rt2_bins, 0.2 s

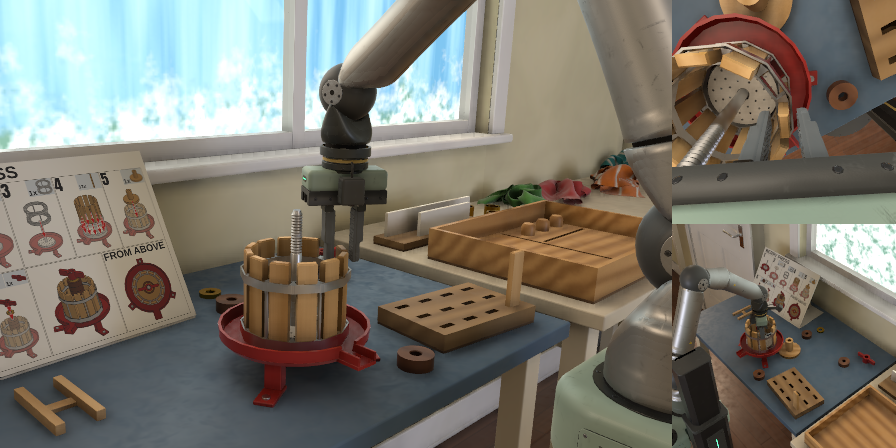R 105 -438 166, 0 0 -100, -87 50 0, 26. Base. Camera 787 207 434, -70 -67 -23, -70 71 3

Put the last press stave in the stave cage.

0 128 128 132 128 128 128 195 128 128 128
